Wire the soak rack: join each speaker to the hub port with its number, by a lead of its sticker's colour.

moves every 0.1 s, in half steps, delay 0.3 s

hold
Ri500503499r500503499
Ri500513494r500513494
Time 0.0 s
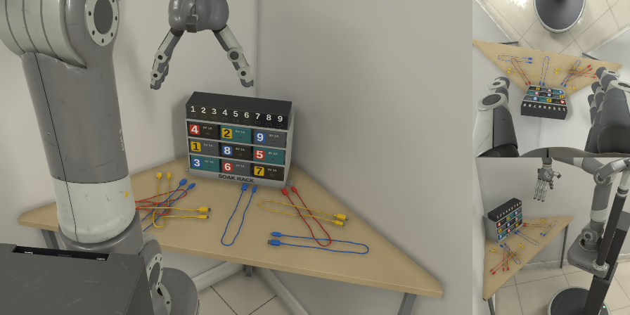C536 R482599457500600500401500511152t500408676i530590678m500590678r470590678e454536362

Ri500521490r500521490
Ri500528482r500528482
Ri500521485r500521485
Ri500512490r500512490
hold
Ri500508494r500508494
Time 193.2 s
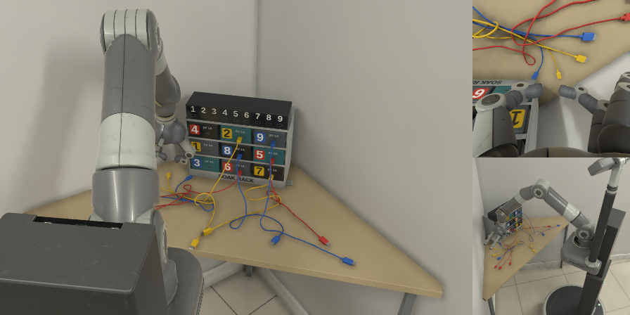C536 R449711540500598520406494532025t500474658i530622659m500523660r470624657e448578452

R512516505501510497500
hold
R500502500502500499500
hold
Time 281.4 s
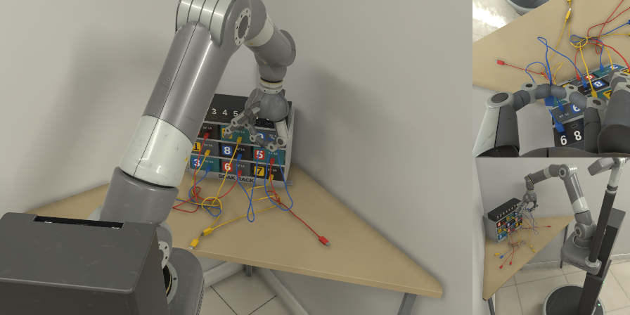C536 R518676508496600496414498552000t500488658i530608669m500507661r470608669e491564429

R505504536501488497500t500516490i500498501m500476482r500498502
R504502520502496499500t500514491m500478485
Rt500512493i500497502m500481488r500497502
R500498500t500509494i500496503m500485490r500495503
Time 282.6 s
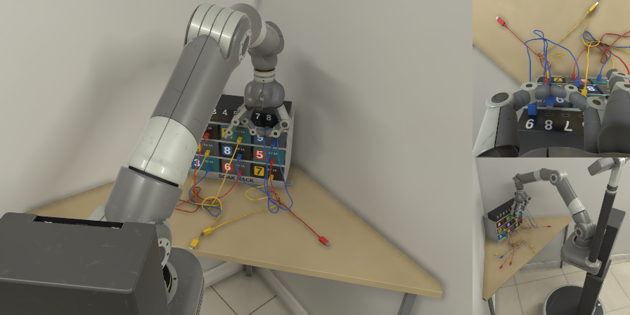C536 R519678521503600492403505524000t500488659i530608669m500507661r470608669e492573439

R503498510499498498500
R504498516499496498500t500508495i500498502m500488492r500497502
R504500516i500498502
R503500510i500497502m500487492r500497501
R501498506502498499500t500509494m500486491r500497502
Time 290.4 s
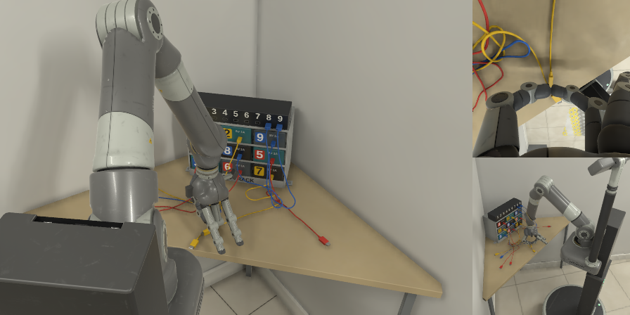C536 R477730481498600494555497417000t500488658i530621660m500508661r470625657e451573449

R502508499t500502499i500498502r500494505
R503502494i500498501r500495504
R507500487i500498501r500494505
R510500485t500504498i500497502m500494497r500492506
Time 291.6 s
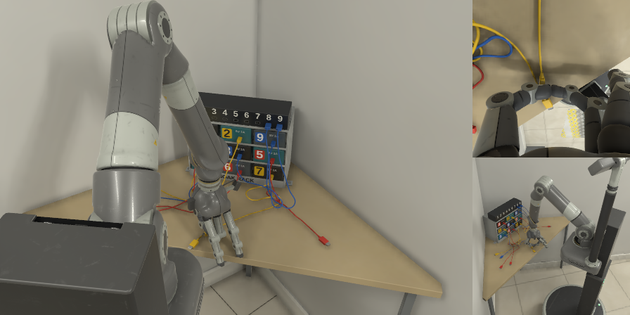C536 R480734476498600495556497417000t500489655i530605671m500507659r470604672e456574450

R499512498t500500501i500498501m500496498r500499500
Rt500499501i500501499m500497498r500500499
R500508500t500494501i500509495m500503499r500508495
R502506499t500487503i500516490m500512501r500516490
R502506499t500484504i500516490m500517502r500516490
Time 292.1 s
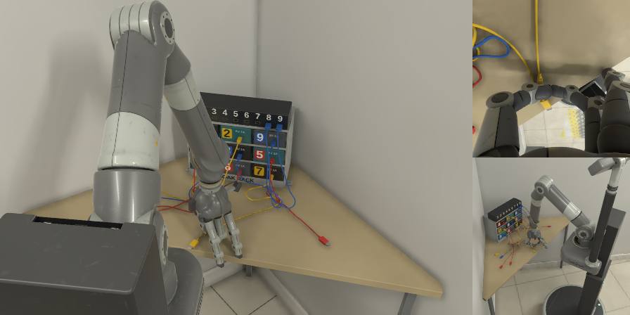C536 R480734475498600495556497417000t500490655i530599675m500508659r470600675e456574450

R504506498t500484505i500516489m500514502r500516489
R503506501t500486505i500513490r500513490
R503506501t500489504m500502500
Rt500491505r500504496
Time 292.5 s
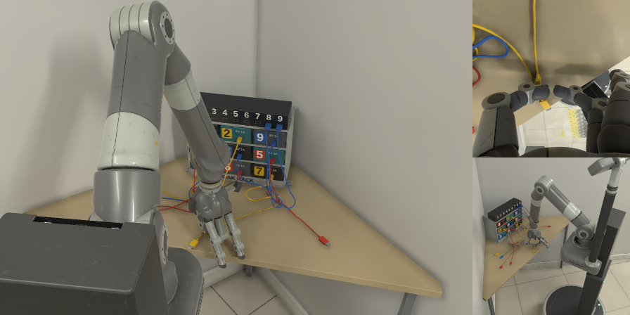C536 R481734475498600495556497417014t500482655i530614665m500520660r470614665e456574450

Rt500492505
Rt500494505m500499500r500501499
Rt500495505r500504496
Rt500497505
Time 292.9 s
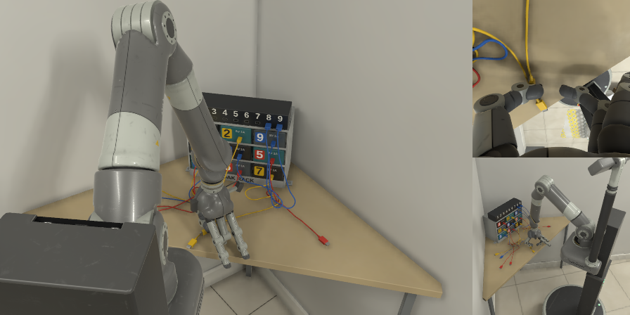C536 R482734475498600495556497417027t500474656i530623658m500524660r470623658e457574450

Rm500499500r500504496
Rt500498504
Rt500499503
Rt500499502
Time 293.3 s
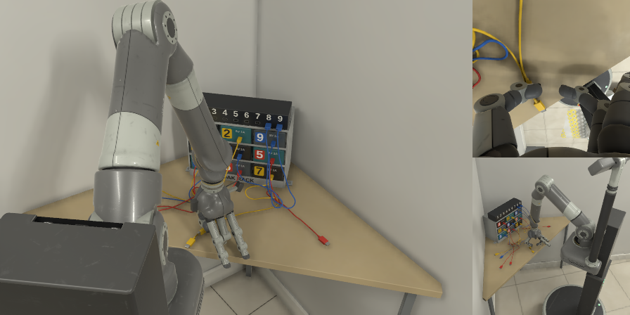C536 R481734475497600496556498417027t500473658i530623658m500523660r470622659e457574449

hold
Rt500499501
hold
Rt500500499
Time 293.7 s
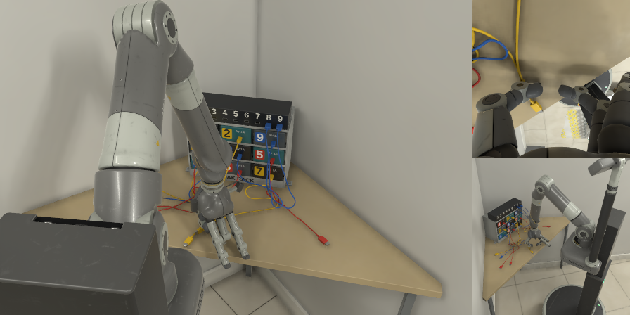C536 R481734475497600496556498417026t500474660i530623658m500523660r470622659e458574450

hold
hold
Rt500501500
hold
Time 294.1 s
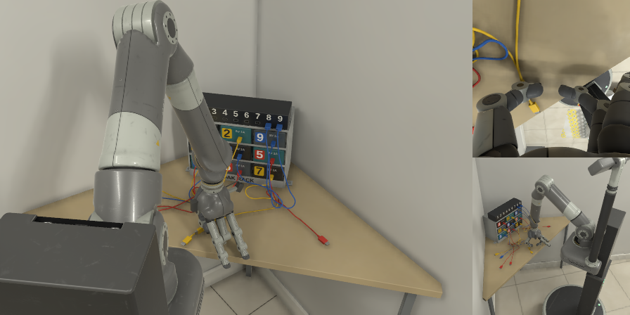C536 R481734475497600496556498417025t500474660i530623658m500523660r470622659e457574450

R501504497
R503504496
R508502494t500501500
R511502492
R513504491
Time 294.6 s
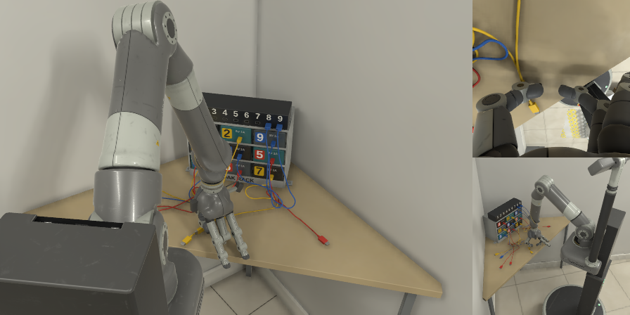C536 R481734475497600495556498417025t500474658i530623658m500523660r470622659e457574450

R513504491
R514506492
R514506492
R512504493
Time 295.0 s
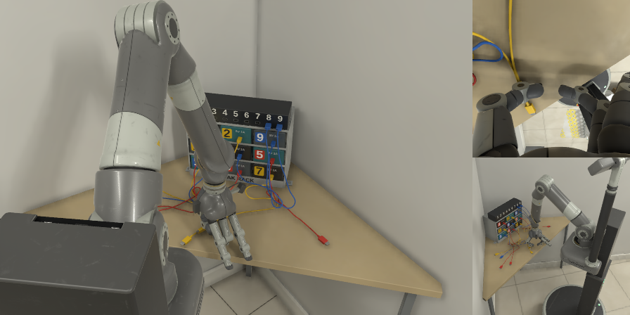C536 R484734473498600495556497417024t500475658i530623658m500523660r470622659e459574450

R511504492
R511502494
R507500496
R504500498
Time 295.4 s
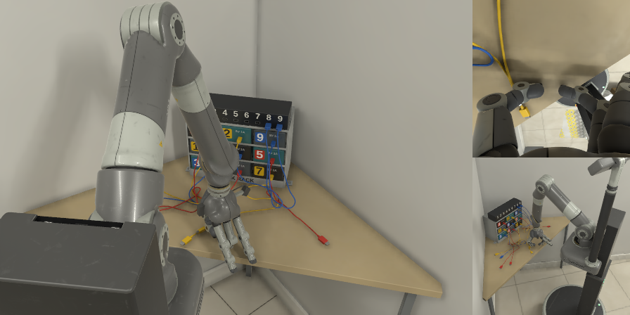C536 R487735472498600494556497417024t500475658i530623658m500523660r470622659e462575450

hold
hold
R500488500t500503500m500496500r500502498
R498476501t500505497i500499500m500491496r500501499
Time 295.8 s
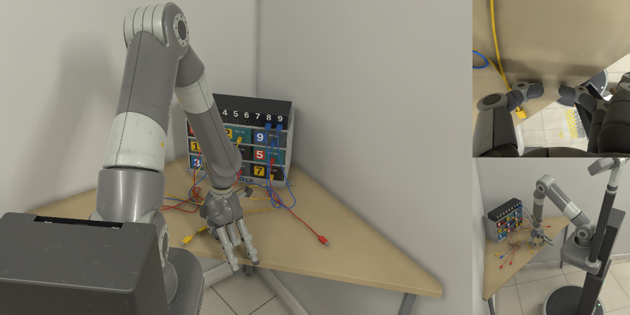C536 R488735471498600494556496417024t500475658i530623658m500523660r470622659e463575450

R490466510501496502500t500503500i500501499m500497500r500503497
R477464521501490502500t500507497i500499500m500490495r500501499
R463470538500484500500t500500501i500504496m500502502r500504497
R451478549500480500500i500505496r500505496
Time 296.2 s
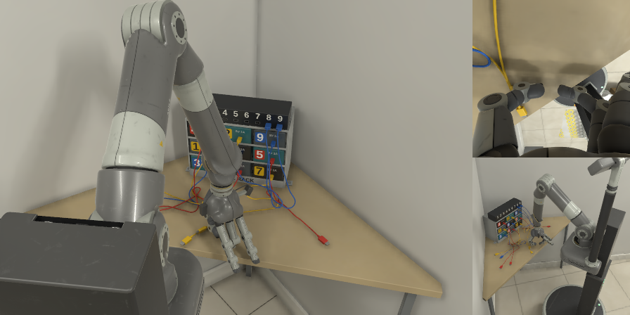C536 R488732471498600495556497417016t500478657i530622660m500518659r470621660e461572447

R451488549501478502500i500505496r500504496
R460496540501482502500i500505496
R476500522501490502500r500501499
Rr500504496
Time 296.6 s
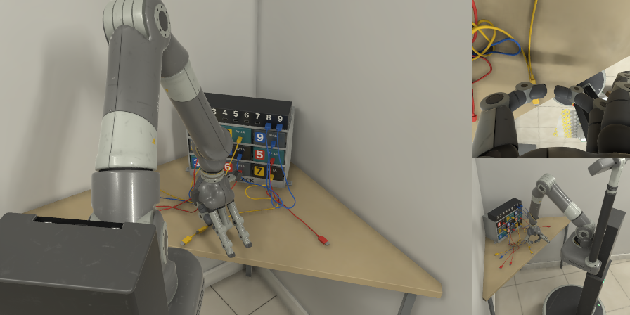C536 R479726480498600495566498425014t500480658i530622660m500517660r470624658e452570446

R500500500
R502500499500500500500r500504497
hold
R500502500t500501500m500499500r500502498
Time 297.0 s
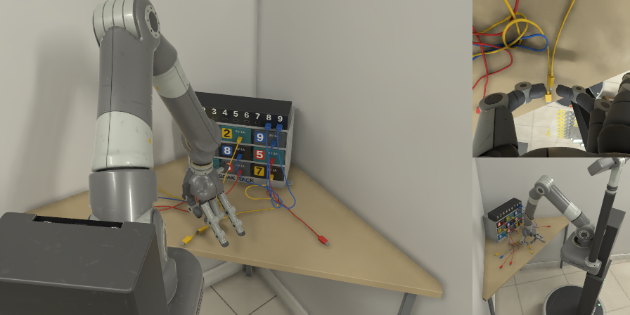C536 R475726484497600495571498429016t500479658i530624657m500518660r470622659e450571447

R506514503501504502500
R510530506503508501500
R510536506503508501500t500501500
R509534504501506502500
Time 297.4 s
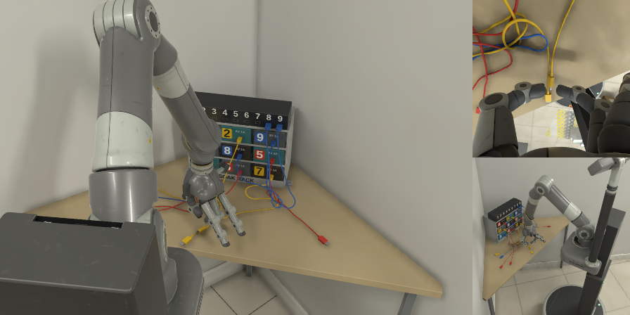C536 R475726484497600495571498429016t500479658i530625657m500518660r470625657e451572448

R505526502
R503520501
R501512502
R500506500
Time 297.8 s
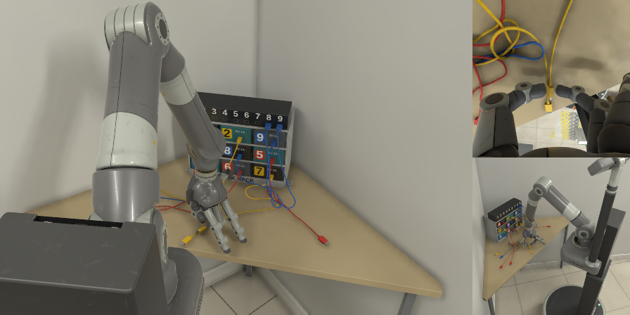C536 R477734485496600496567500426014t500480658i530625657m500518660r470625657e455577452

hold
hold
Rt500504500m500496500
Rt500505500m500495500
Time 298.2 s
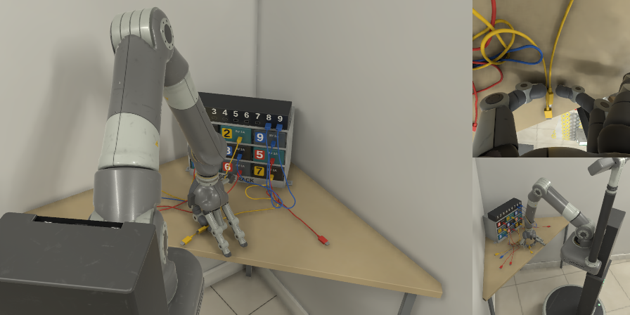C536 R477736485496600496567500426014t500480658i530625657m500518660r470625657e455578453

Rm500495500
Rt500504500m500495500
Rt500504500m500495500
Rm500495500
Rt500504500m500496500
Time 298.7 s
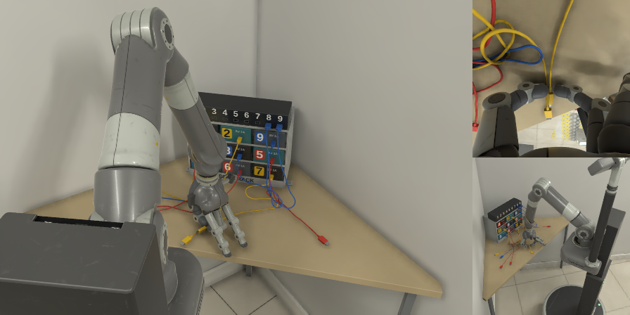C536 R477736485496600496567500426006t500484658i530625657m500513660r470625657e455578453

Rt500504500m500497500
Rt500500499i500499500m500498499r500499501
R500502500t500502498i500496504m500495497r500494505
Ri500493506r500493506
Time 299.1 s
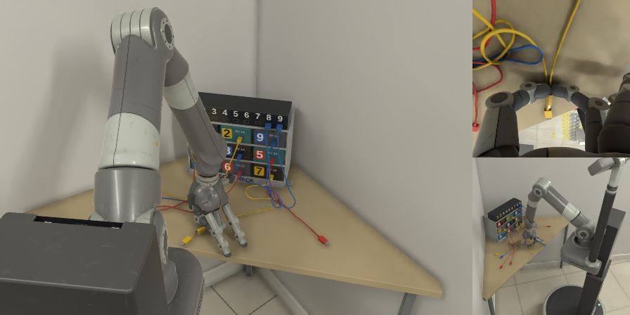C536 R477736485496600496567500426000t500487658i530625657m500509661r470625657e455578453

R500496500i500492506r500493506
R502492499500502500500i500492506r500492506
R504486495499508498500i500493505r500492506
R510484490498514496500i500493505m500496499r500495504e497488490
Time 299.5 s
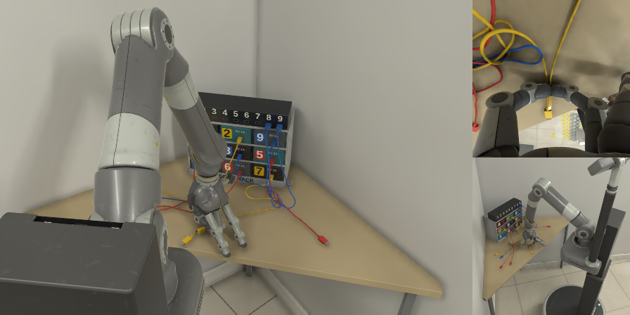C536 R477736485496600496567500426000t500488658i530620661m500508660r470620661e455578452

R519484481500528500500i500495503r500496503e511484487
R529488473504540503500r500498501e525484487
R531496470506544503500r500500499e544482485
R528504472510542506500i500501500r500500499e561484483
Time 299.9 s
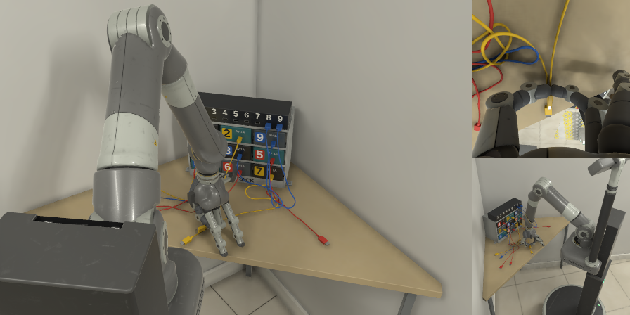C536 R478733484497600496560499420000t500488658i530611667m500508660r470613667e455575450

R516506480512530505500
R510506488512516505500
R505506493513510502500
R505508493513508502500
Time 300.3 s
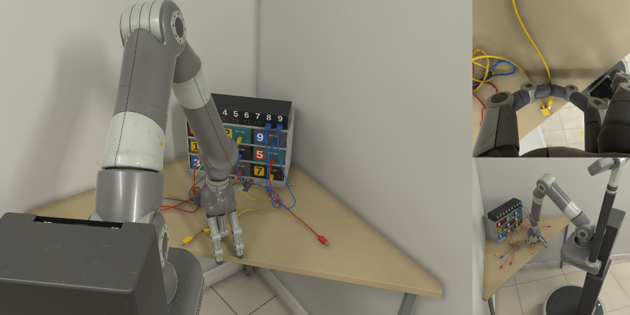C536 R485733478493600504532506406000t500487658i530610668m500507660r470611667e466572447

R505506493512508505500
R503506494511506503500
R502504495511504503500
R500504496509502504500
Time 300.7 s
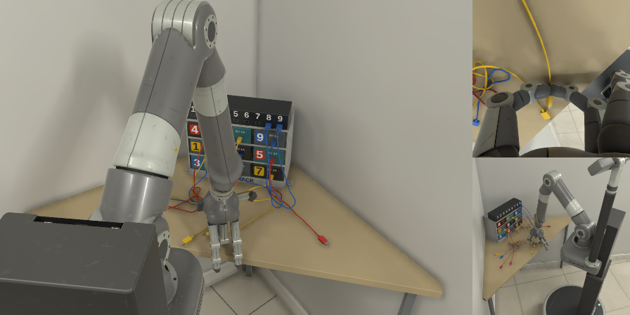C536 R486734476492599513525515404000t500487658i530610668m500507660r470611667e484571441

R503502496509502504500
R502502499510502502500
R502498504
hold
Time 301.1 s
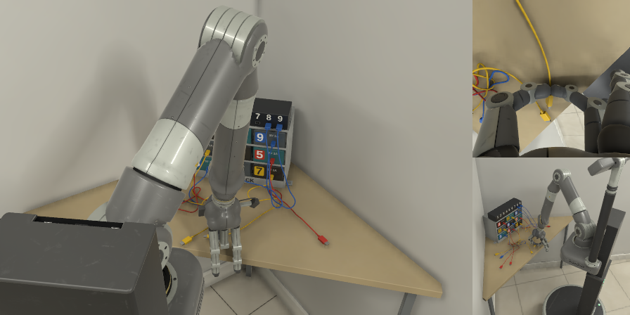C536 R486735475490597520522522405000t500487658i530610668m500507660r470611667e505575431

hold
hold
hold
hold
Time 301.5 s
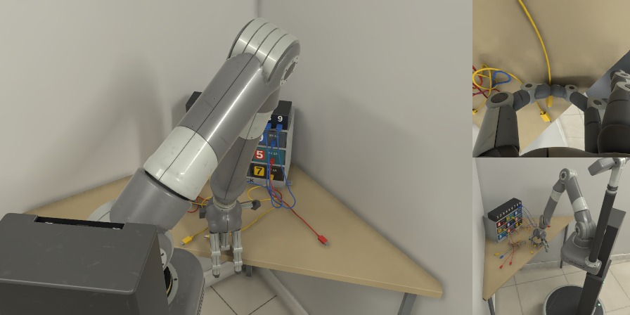C536 R486735476490597524521526406000t500487658i530610668m500507660r470611667e511577428

hold
R501504497
R502506495
R502506490498500501500
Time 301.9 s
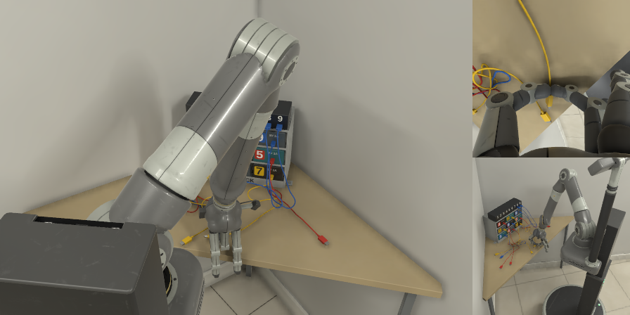C536 R486735476490597524521526406000t500487658i530610668m500507660r470611667e511577428

R502506487496500500500
R501508486490500498500
R502506487487500498500
R501506493489500497500
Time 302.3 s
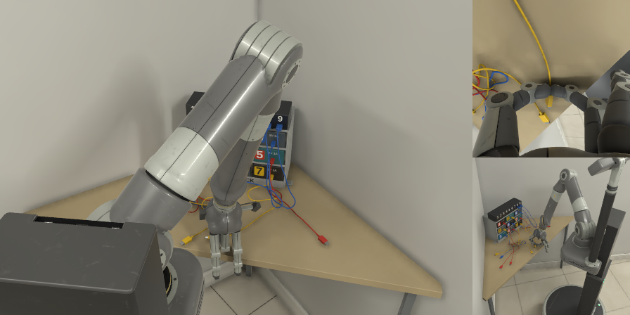C536 R487736474489597523521525405000t500487658i530610668m500507660r470611667e511577428

R502504495489500497500
R502504495489500497500m500497498r500499501
R501504497488500495500i500499500r500498502e406502545
R502504495485500497500i500498501r500497503
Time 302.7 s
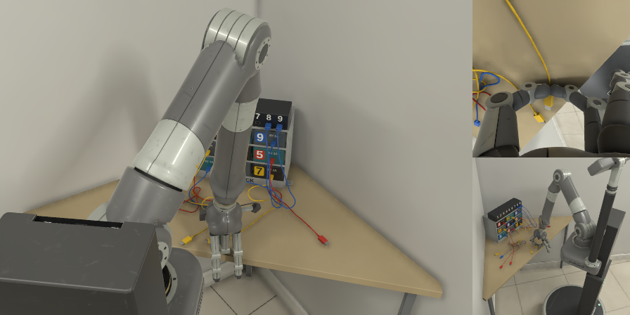C536 R487737472491598515521517404000t500487658i530610668m500507660r470611667e492573439

R503504494482500496500i500497501r500496503
R502504495484498495500t500503499i500497502
R500504496488498495500
R501504497492500498500
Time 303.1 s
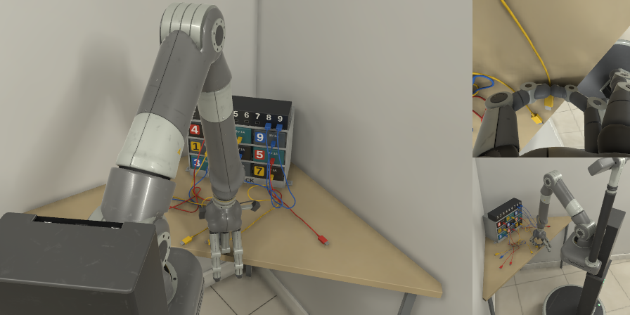C536 R487737471492599507521509403000t500487658i530609669m500507660r470610668e477573446

hold
hold
hold
hold
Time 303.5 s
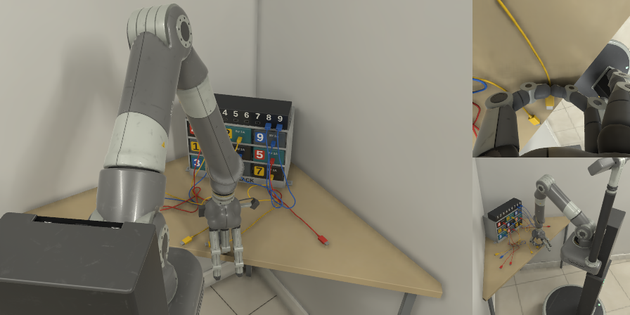C536 R487737470495600498521499402000t500487658i530606670m500507660r470607670e463576451

hold
hold
hold
hold
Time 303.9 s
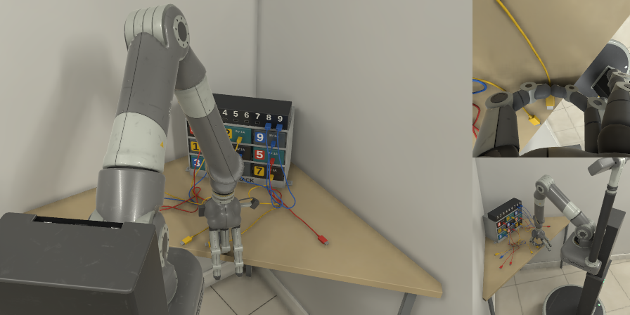C536 R487737470495600498521499402000t500487658i530606671m500507660r470607670e463576451

hold
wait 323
R502486499t500505498i500501499m500493496
R500468500499498498500t500512494i500502499m500483489r500501499
R499452503495486498500t500513492i500499500m500480486r500499500
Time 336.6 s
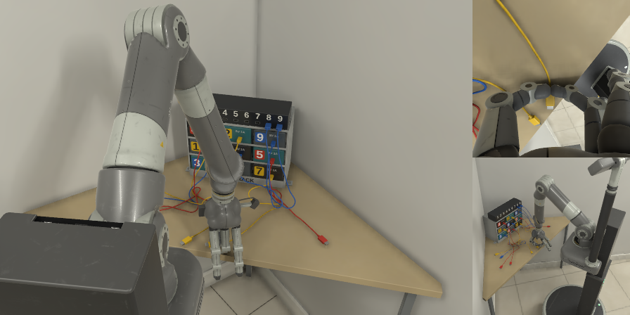C536 R488737470495600498521499402000t500487658i530606671m500507660r470607670e463576451

R498444505489470497500i500495503r500496502
R501448511484450491500t500513491m500478485r500494503
R500452513479432486500t500514491i500495503
R499456514479424482500i500498501m500477484r500498501
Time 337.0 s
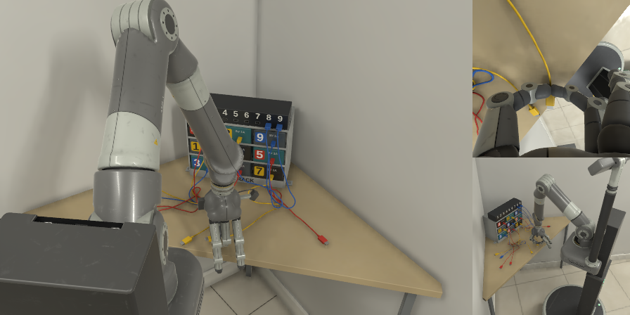C536 R488728470497600494532495405000t500488658i530605671m500508660r470606671e454571447

R499460514482422480500t500515490i500500499m500476483r500501500
R501460515487420480500i500502499e442486472
R501460515491418482500t500516490m500475482e456476464
R501460515495418487500t500516489m500474481e471468459
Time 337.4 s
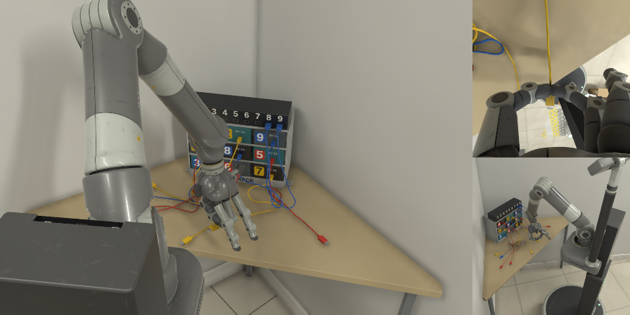C536 R488718473516597483575477437000t500488658i530601673m500507661r470602673e438569444

R501462515500418491500e487462455
R504462516502418495500t500517488i500499500m500473479
R505462518504418498500
R505464518501422502500t500518487i500498501m500472478r500499500
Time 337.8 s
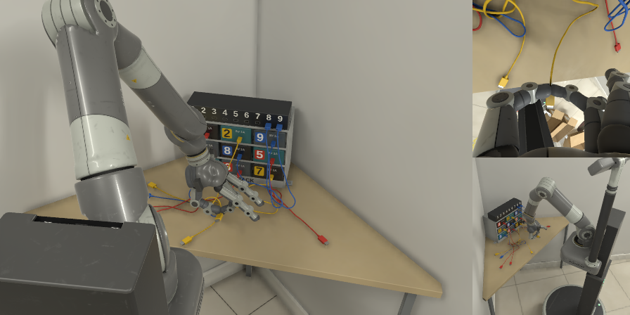C536 R489709476533594496594467493000t500488658i530604672m500507661r470603673e432562435

R507466517500426504500
R507472517500434504500t500519487i500498501m500471477r500498501
R506476515500446504500e568474466
R505478513500452504500t500520486i500498501m500469476r500498501e564480471
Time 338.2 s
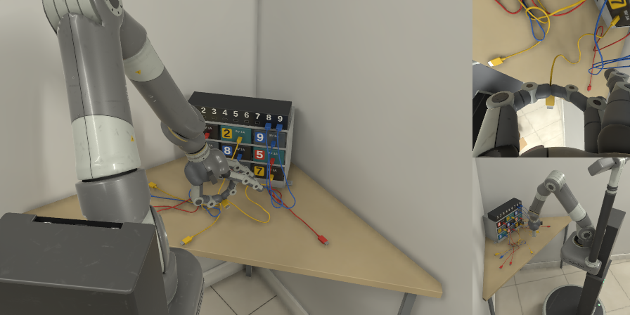C536 R489701481528595516581467548000t500489658i530602673m500507661r470602673e444552424

R506478515497454504500e565484472
R510480515497454504500t500521485i500498501m500468474r500498501e566490474
R510482515497454504500t500521484m500467473r500498501e562494476
R508480516496454505500e555496480
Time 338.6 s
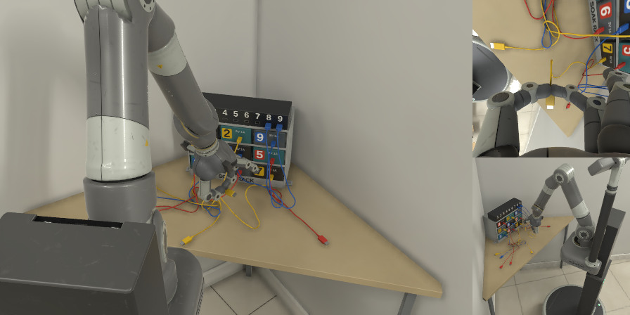C536 R490696484518595525557469576000t500489659i530600674m500507661r470600674e458547418

R508480519496452505500t500522483i500498501m500466471r500498501e551500484
R510480519494450506500e551504489
R514480522493448504500t500523483i500498501m500465470r500498501
R518478529490440503500
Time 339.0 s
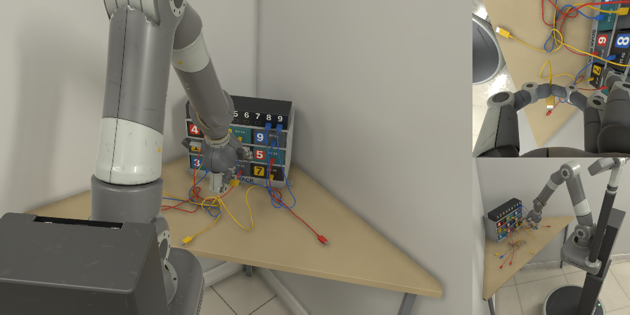C536 R492692488507596526527473592000t500489659i530598674m500507661r470598675e469546413

R522476536488428502500t500523482i500498501m500464469r500498501
R525474543487422500500
R529474546486420499500
R531476549486420496500
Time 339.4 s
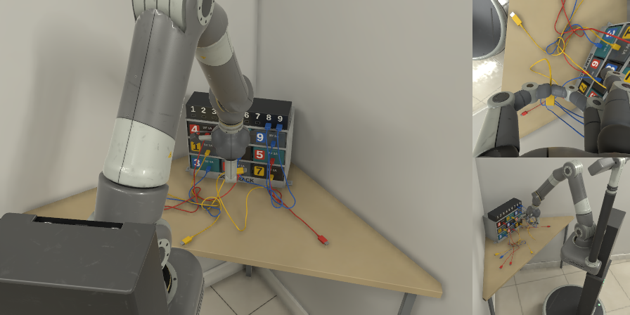C536 R496687494494598519482481596000t500489659i530597675m500508661r470597675e480549414

R533480553487422493500t500522483m500466471e526544552
R533482557489426492500t500520485m500469475e517546557
R531484563491428491500t500518487i500502499m500472478r500502499
R531486563494438492500i500504498m500472479r500504498
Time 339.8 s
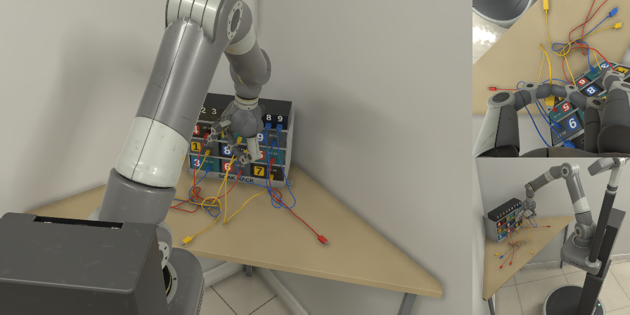C536 R503681504490599503430491570000t500489659i530596676m500507661r470596676e489558423

R528490560494454494500
R521494552497470495500i500504498m500471477r500504498
R513498541500484496500
R505498522t500519486m500470476r500501499
